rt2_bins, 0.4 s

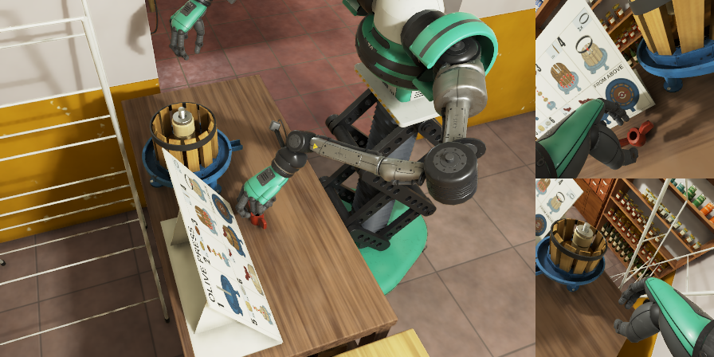R 539 -239 233, 0 1 -100, 94 34 0, 26, tips 15 26 124, 24 67 125, 6 67 125, -10 40 66, -21 39 60. L 496 209 54, 0 0 -100, -99 -12 0, 49, tips 15 -15 124, 24 -79 126, 7 -79 125, -10 -40 66, -21 -39 60. Base. Camera 759 940 1018, -25 -63 -74, -94 34 2

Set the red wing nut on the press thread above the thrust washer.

0 128 128 128 128 128 128 187 128 128 128 128 128 128 128 128 128 128 128 128 128 128 128 128 128 125 128 128 128 125 128 128 128 128 128 128 128 128 128 128 128 128 128 128 128 128 128 128
